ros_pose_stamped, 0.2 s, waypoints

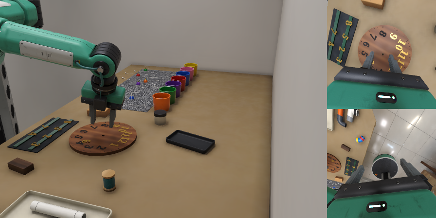R 590 -32 309, 0 0 -100, 0 -100 0, 110. L 525 461 58, -31 -8 -95, 34 92 -19, 44. Camera 1361 410 444, -88 25 -39, 28 96 -1
right_pose: {position: {x: 0.5901, y: -0.0317, z: 0.3087}, orientation: {x: 1.000, y: 0.000, z: -0.001, w: 0.001}}
right_gripper: {position: 0.1100}
left_pose: {position: {x: 0.5251, y: 0.4615, z: 0.0584}, orientation: {x: -0.185, y: -0.969, z: 0.071, w: 0.149}}
left_gripper: {position: 0.0442}

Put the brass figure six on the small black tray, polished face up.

right_pose: {position: {x: 0.5902, y: -0.0315, z: 0.3088}, orientation: {x: 1.000, y: 0.000, z: -0.001, w: 0.001}}
left_pose: {position: {x: 0.5284, y: 0.4554, z: 0.0585}, orientation: {x: -0.263, y: -0.953, z: 0.063, w: 0.136}}
